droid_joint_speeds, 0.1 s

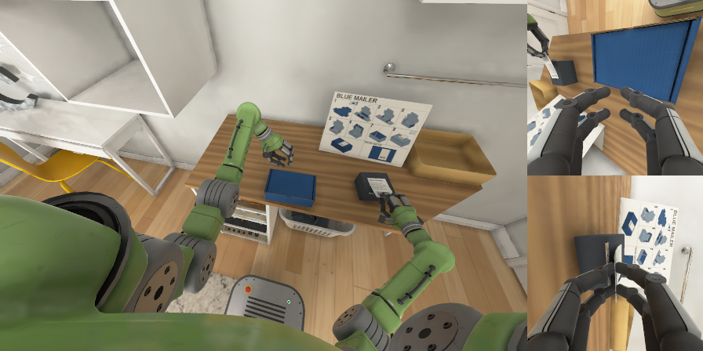R joints 42 -33 60 68 80 -67 -52, 556 -405 97, 92 17 -34, 34 6 94, 0, tips 18 -5 146, 18 6 146, -18 6 146, -18 -5 146. L joints 0 18 53 37 85 -130 -31, 609 14 156, 1 -57 -82, -2 82 -57, 13, tips 19 15 146, 18 -15 147, -18 -15 146, -18 15 146. Torso joints 710. Base. Camera 105 -33 731, 57 17 -81, 24 -97 -3

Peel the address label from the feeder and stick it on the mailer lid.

[0.02, -0.11, 0.13, 0.14, -0.05, -0.12, 0.20, 1.00, 0.000, 0.000, 0.000, 0.000, 0.000, 0.000, 0.000, 0.000, 0.000, 0.000, 0.000, 0.000, 0.00, 0.02, -0.02, -0.01, 0.00, 0.01, -0.01, 0.89, 0.000, 0.000, 0.000, 0.000, 0.000, 0.000, 0.000, 0.000, 0.000, 0.000, 0.000, 0.000, 0.000, 0.000, 0.000, 0.00]
